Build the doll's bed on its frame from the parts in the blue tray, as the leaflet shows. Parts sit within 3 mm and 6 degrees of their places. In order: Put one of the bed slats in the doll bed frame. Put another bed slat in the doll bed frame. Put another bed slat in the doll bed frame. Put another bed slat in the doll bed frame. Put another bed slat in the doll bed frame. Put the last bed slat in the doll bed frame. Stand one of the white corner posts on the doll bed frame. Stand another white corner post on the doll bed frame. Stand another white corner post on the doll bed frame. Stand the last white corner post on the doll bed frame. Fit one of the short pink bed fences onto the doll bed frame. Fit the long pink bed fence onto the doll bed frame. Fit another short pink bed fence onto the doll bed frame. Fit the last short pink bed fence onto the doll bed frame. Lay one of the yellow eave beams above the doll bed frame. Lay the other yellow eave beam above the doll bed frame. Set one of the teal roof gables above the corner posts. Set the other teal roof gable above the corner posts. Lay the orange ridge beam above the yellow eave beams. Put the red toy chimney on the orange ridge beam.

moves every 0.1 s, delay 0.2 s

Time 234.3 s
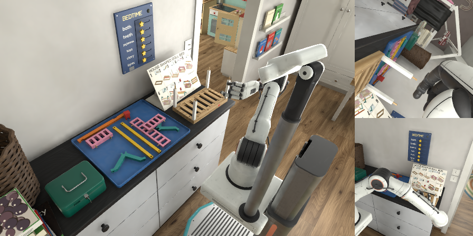C541 R579717576412508547453501412056t522512677i522617678m508562606r486557593l470556585e614650497

R438484495500487497500t500510484i502490487
R440486493499486497500i502490495
R442488490499486496500t500504490i501491499
R446490488500487494500t501507493i501488500
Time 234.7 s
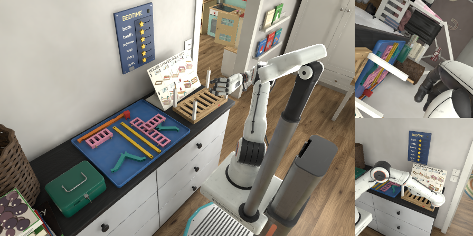C541 R552711572405513528472503404033t522526668i524599657m508562606r486557593l470556585e601646499

R449492484501486493500t502511495i500494500
R453495482501486491500t502510497i501495500
R457499479501485489500t501507499
R458501476501484486500t500507499i500497499
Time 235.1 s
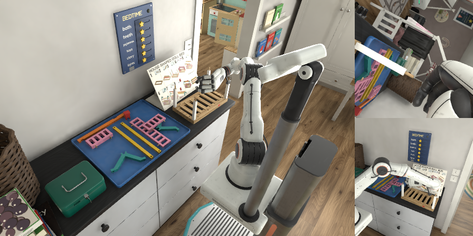C541 R528707566403522507493504400018t523536656i525588657m508562605r486557593l470556585e587645500

R464504476502484484500t500499499i500497498
R471506477504484484500t501504497i501492496m500500497r500500497l500500497
R477508479505485483500t501503500i500499500m501500500r500500501l500499500
R481510481506487482500t500505501i499502501m500500501r500500501l500500501
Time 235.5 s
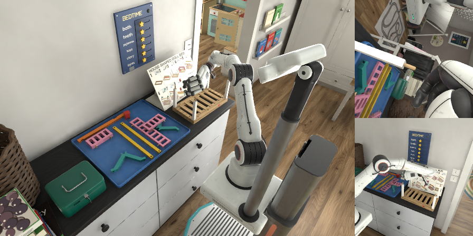C541 R511709556410542486518505402009t524544654i525585656m508562605r486557593l470556585e575646499

R485510483507488481500t500502500i500499500m500500501r500500501l500500501
R488510485507488480500t500507497i501493497m500500496r500500496l501501497
R489511487509487478500t500501501i500501501m500500501r500500501l501500500
R490511489511488477500r500500502l500500501
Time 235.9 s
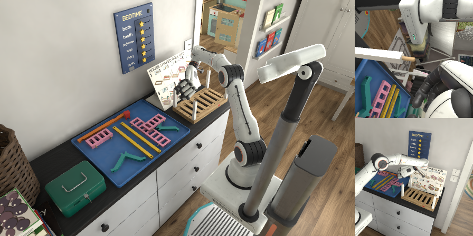C541 R503715547429566473539505408004t525548654i525584656m509562605r486557594l470555585e564646497

R490510490513488476500r500500502
R490510492514489477500
R488510493515489478500
R486510492516490479500
